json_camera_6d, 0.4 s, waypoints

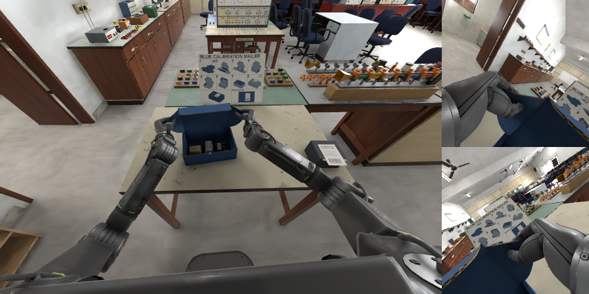R 78 -157 663, -66 -38 65, 72 -56 41, 0, tips 12 30 104, 17 41 104, 3 44 104, -11 46 103, -23 56 92. L -209 -117 630, 36 -53 77, 92 32 -21, 0, tips 12 -29 104, 18 -40 104, 3 -43 104, -10 -45 103, -23 -53 91. Base. Head -4 50. Camera 592, 0 -64 -77
{"right": {"position": [0.078, -0.157, 0.663], "rotation": [-0.207, -0.736, -0.645, 0.723, -0.559, 0.406], "gripper": 0.000, "thumb": [0.012, 0.030, 0.104], "index": [0.017, 0.041, 0.104], "middle": [0.003, 0.044, 0.104], "ring": [-0.011, 0.046, 0.103], "little": [-0.023, 0.056, 0.092]}, "left": {"position": [-0.209, -0.117, 0.630], "rotation": [0.132, -0.784, -0.607, 0.923, 0.321, -0.214], "gripper": 0.000, "thumb": [0.012, -0.029, 0.104], "index": [0.018, -0.040, 0.104], "middle": [0.003, -0.043, 0.104], "ring": [-0.010, -0.045, 0.103], "little": [-0.023, -0.053, 0.091]}, "base": [0.000, 0.000, 0.000], "head": [-0.069, 0.872]}

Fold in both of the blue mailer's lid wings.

{"right": {"position": [0.066, -0.148, 0.655], "rotation": [-0.155, -0.780, -0.606, 0.844, -0.424, 0.329], "gripper": 0.000, "thumb": [0.015, 0.048, 0.096], "index": [0.017, 0.034, 0.101], "middle": [0.003, 0.040, 0.102], "ring": [-0.010, 0.040, 0.101], "little": [-0.023, 0.053, 0.091]}, "left": {"position": [-0.194, -0.112, 0.625], "rotation": [0.069, -0.814, -0.577, 0.980, 0.165, -0.116], "gripper": 0.000, "thumb": [0.015, -0.048, 0.096], "index": [0.017, -0.033, 0.101], "middle": [0.004, -0.038, 0.102], "ring": [-0.009, -0.040, 0.101], "little": [-0.024, -0.050, 0.092]}, "base": [0.000, 0.000, 0.000], "head": [-0.069, 0.872]}
